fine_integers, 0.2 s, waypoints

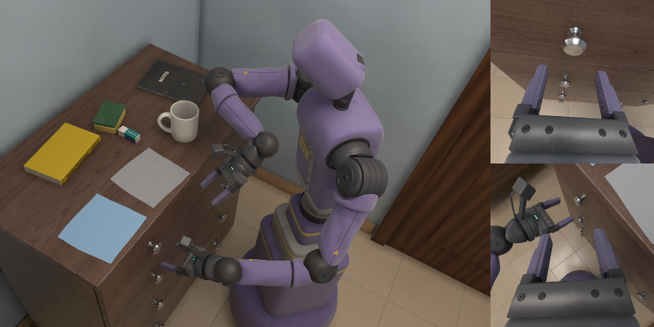R 366 39 234, 75 17 -64, 23 -97 0, 50. L 470 98 61, 63 -63 -45, -71 -71 1, 56. Camera 576 682 1136, -27 -60 -75, -95 28 12
36580,3871,23362,-27406,-3140,-12892,4963,47036,9772,6087,21957,-8970,13479,5616

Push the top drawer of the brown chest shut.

36571,3897,23359,-27416,-3131,-12893,4963,45600,11118,6642,21920,-8970,13470,5616
